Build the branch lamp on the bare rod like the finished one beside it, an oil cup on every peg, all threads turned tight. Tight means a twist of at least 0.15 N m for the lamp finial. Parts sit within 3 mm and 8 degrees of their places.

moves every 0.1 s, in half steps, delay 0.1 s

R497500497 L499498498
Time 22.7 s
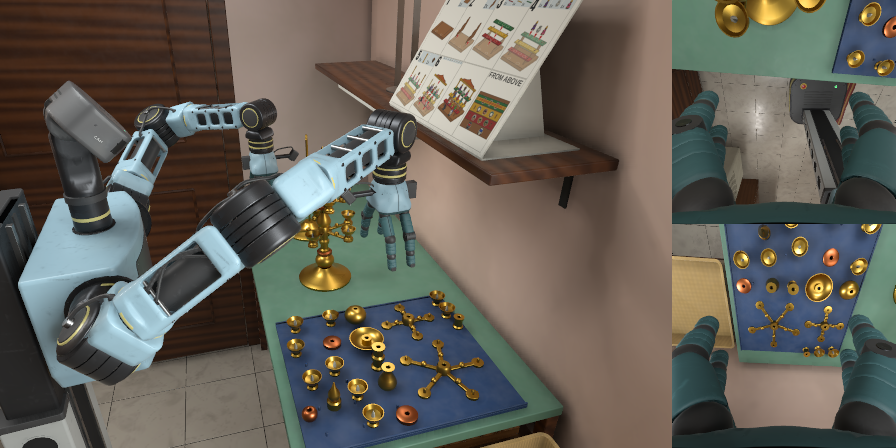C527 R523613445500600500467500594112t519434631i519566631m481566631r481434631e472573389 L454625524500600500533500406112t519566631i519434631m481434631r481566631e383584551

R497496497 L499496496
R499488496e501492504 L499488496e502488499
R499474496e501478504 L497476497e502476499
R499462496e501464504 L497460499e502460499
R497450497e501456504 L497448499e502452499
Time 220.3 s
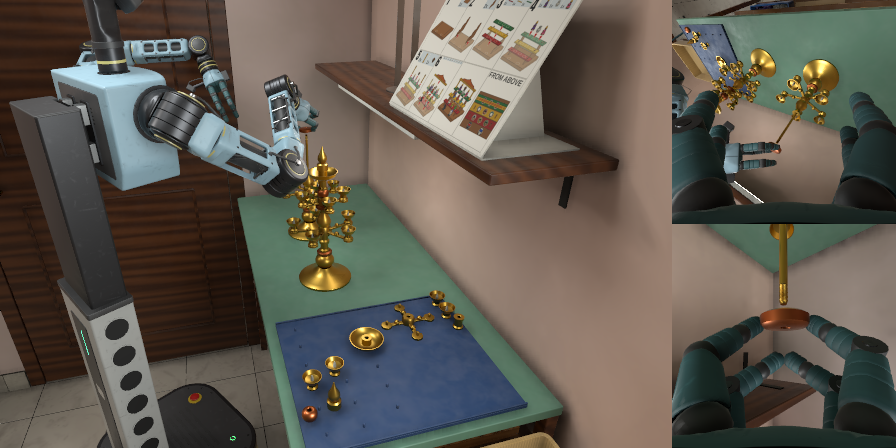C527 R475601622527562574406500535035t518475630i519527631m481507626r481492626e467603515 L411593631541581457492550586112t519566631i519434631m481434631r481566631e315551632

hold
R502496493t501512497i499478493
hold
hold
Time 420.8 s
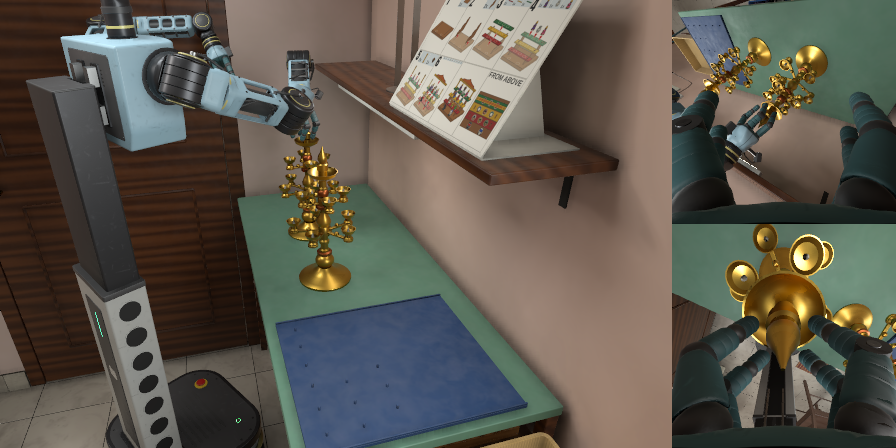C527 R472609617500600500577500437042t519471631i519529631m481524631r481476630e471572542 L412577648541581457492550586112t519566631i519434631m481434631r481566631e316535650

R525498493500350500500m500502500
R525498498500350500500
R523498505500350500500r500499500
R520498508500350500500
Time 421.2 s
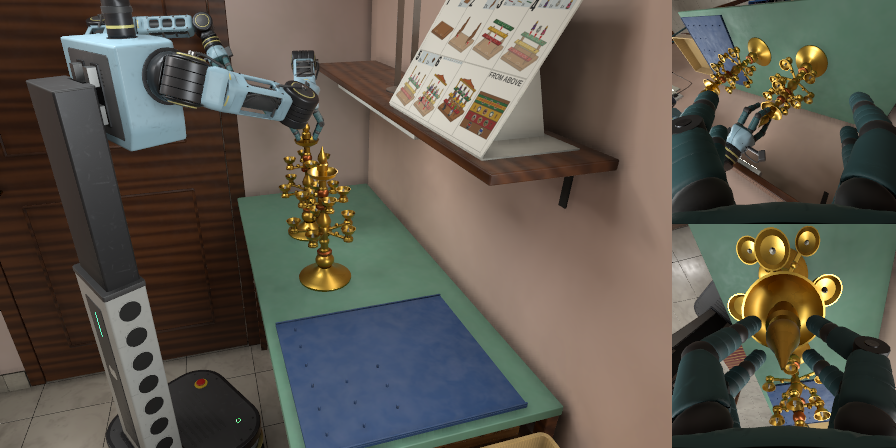C527 R476609616500600500598500519039t519473631i519528631m481527631r481474631e474568540 L412577648541581457492550586112t519566631i519434631m481434631r481566631e316535650

R517498513500350500500
R512500515500350500500
R509498518500350500500
R503498520500350500500e489470523
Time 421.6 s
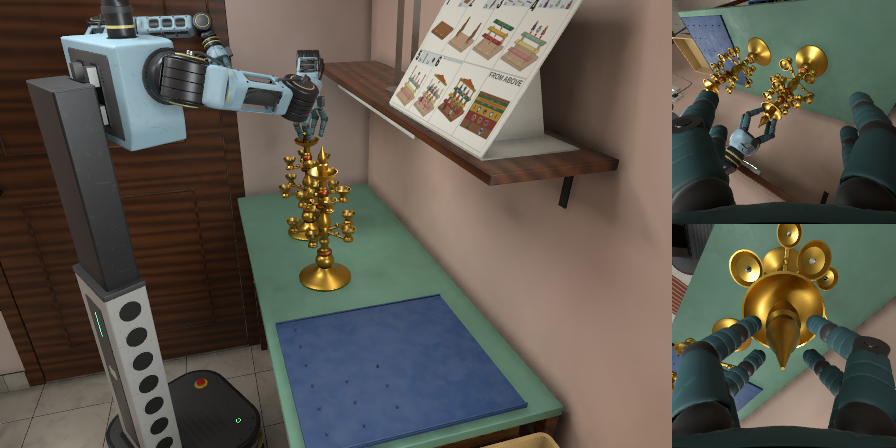C527 R479609619500600500547500588039t519473631i519528631m481527631r481473631e474564542 L412577648541581457492550586112t519566631i519434631m481434631r481566631e316535650

R499498520500350500500
R494498519502350499500
R489498517502350499500
R484498514500350500500
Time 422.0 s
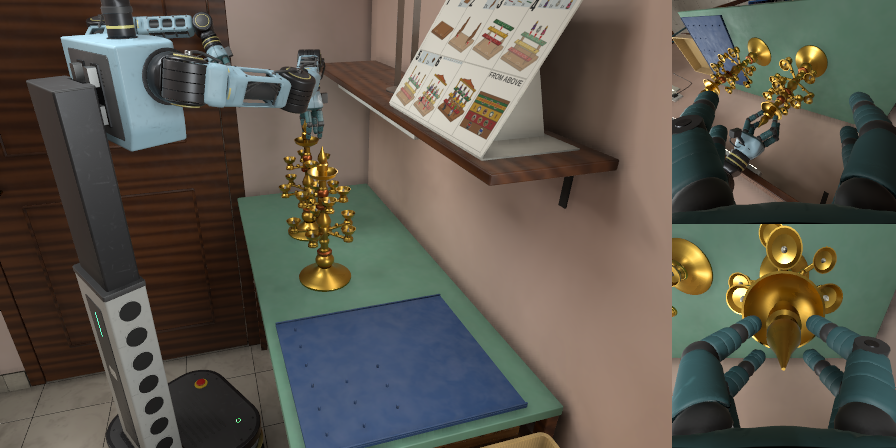C527 R479609622500600500462501592039t519473631i519528631m481527631r481473631e472560546 L412577648541581457492550586112t519566631i519434631m481434631r481566631e316535650

R480500509500350500500
R477500506500350500500
R475498501500350500500
R477498495500354500500e500490500
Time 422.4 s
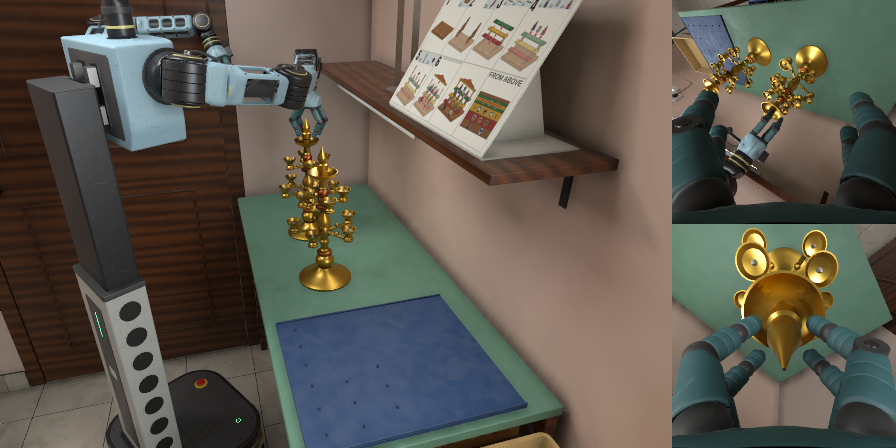C527 R476609625500600500404500529039t519473631i519528631m481527631r481473631e470559549 L412577648541581457492550586112t519566631i519434631m481434631r481566631e316535650

R480498490500370500500
R485498488502394499500
R490500491500434500500
R495500493500468500500
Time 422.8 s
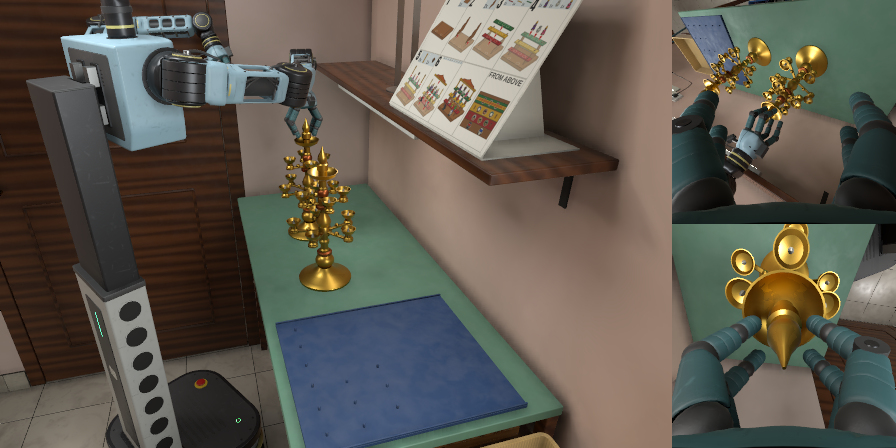C527 R473609625500600500409500459039t519473631i519528631m481527631r481473631e471558548 L412577648541581457492550586112t519566631i519434631m481434631r481566631e316535650

hold
R499498496
hold
hold
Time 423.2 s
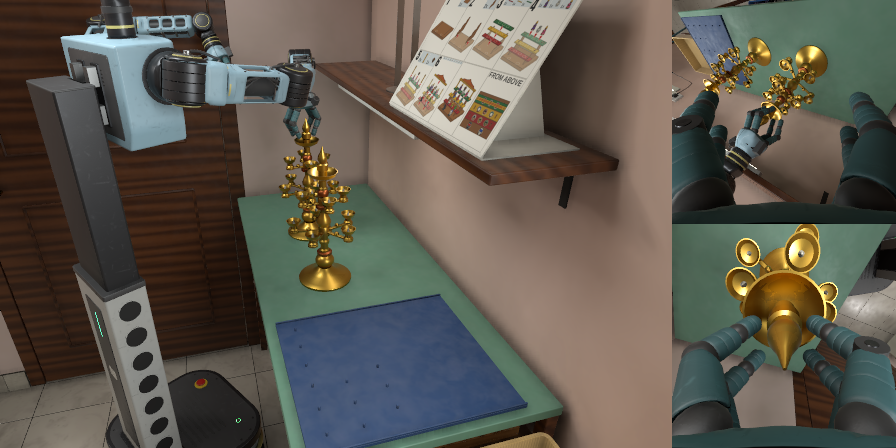C527 R472609625500600500420500440039t519473631i519528631m481527631r481473631e471558548 L412577648541581457492550586112t519566631i519434631m481434631r481566631e316535650

hold
hold
R500500494
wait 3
Rt500506500i500494500m500494500r500505500
Rt500512500i500488500m500488500r500511500
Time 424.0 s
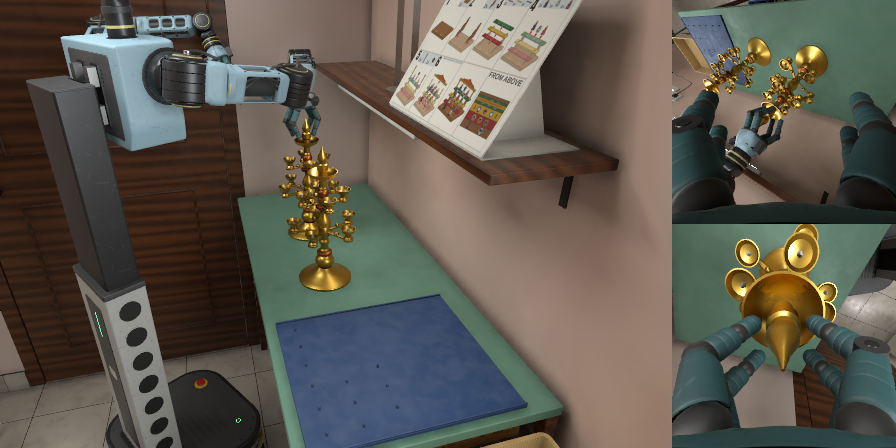C527 R472609624500600500420500441039t519473631i519528631m481527631r481473631e471558547 L412577648541581457492550586112t519566631i519434631m481434631r481566631e316535650

R501498496t500512500i500488500r500511500
R501498496500502500500i500489500m500489500r500511500
Rt500503498i500496498m500498499r500502499
R501498496500508500500t500508496i500489495m500493496r500507496
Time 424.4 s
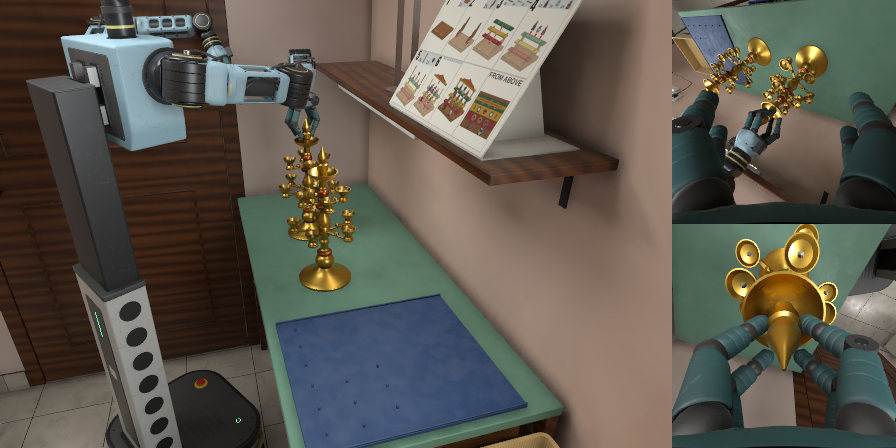C527 R472609624500600500419500441024t519480632i519520632m481516631r481483631e471558547 L412577648541581457492550586112t519566631i519434631m481434631r481566631e316535650

R503498497501530502500t500513494i500482491m500488493r500512493
R508498499503562501500i500481492m500487494r500513494
R513498502502600499500t500515495i500480492m500489496r500511496
R519498500500626500500t500514495m500494498r500506498
